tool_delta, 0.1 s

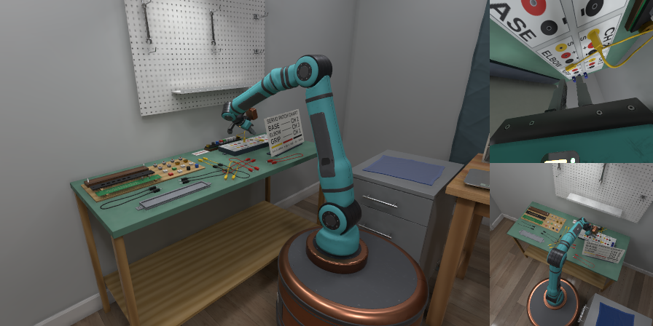R 38 402 1647, 55 65 52, -61 -11 78, 19. Base. Camera 1252, -1 34 94, 100 2 0

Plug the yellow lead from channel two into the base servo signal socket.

R492504509519500516500 B500500500
